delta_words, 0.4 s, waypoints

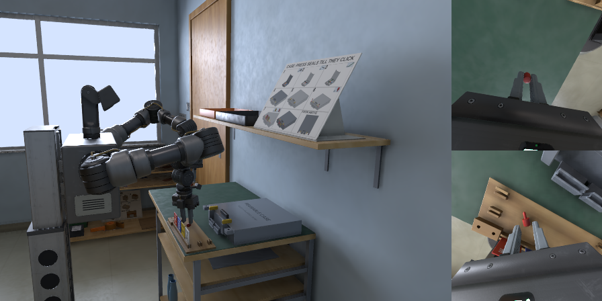R -166 557 1380, 6 99 12, 89 0 -45, 25. L -177 459 1680, 0 100 0, -93 0 -37, 14. Base. Camera 1381, 0 17 99, 100 -1 0

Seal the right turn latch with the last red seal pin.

R right 1 down 20 away 1 tipaway 0 L right 0 close 5 B500500500
